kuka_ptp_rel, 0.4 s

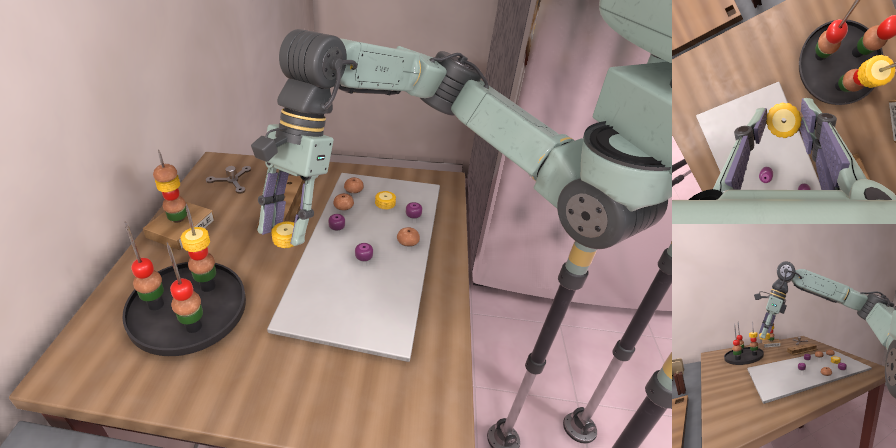R joints 72 100 -66 106 -71 89 -3, 712 -75 163, 26 26 -93, 68 -74 -2, 43. Torso joints 614. Base. Camera 730 498 613, -13 -77 -62, -98 18 -2

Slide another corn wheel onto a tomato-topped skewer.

PTP_REL {A1 -12.58, A2 6.86, A3 -4.13, A4 -17.15, A5 -2.63, A6 -0.22, A7 7.31}
GRIP(41.0)
